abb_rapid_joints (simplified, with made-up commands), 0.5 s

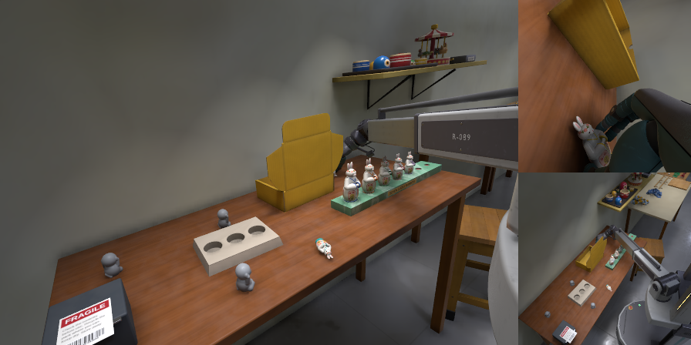R joints 54 81 306 51 -75 -125, 651 -569 19, 41 -20 -89, 62 78 11, 37, tips 15 18 122, 24 70 123, 7 70 123, -8 31 78, -18 32 70. Torso joints 577. Base. Camera 198 450 415, 61 -72 -33, -78 -61 -10
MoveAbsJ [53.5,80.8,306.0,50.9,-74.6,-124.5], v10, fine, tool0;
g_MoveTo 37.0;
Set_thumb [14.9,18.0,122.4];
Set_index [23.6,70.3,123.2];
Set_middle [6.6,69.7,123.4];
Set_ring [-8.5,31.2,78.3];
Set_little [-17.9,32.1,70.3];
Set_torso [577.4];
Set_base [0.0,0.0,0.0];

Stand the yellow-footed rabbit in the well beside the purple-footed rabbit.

MoveAbsJ [53.5,80.7,306.0,50.8,-74.5,-124.5], v10, fine, tool0;
g_MoveTo 14.4;
Set_thumb [16.0,33.4,118.9];
Set_index [22.9,58.9,121.4];
Set_middle [5.6,59.3,120.5];
Set_ring [-8.5,30.2,74.3];
Set_little [-16.9,31.1,67.3];
Set_base [0.0,-0.1,0.0];
